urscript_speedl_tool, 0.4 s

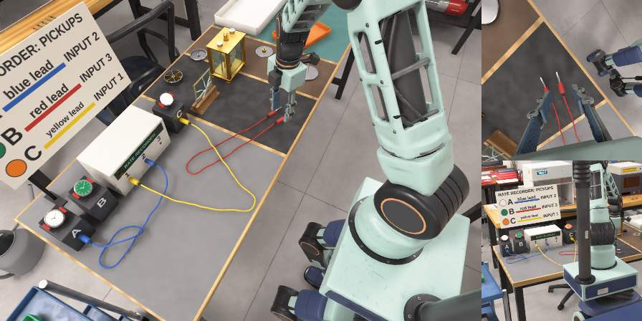R 109 686 644, 0 100 1, 59 0 -81, 48. Base. Camera 745, -2 83 55, 100 3 0

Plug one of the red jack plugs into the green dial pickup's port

speedl(in_tool([-0.002, -0.002, 0.075, -0.01, 0.02, 0.00]), a=5)
rq_move(202)
set_base([0.000, 0.000, 0.000])
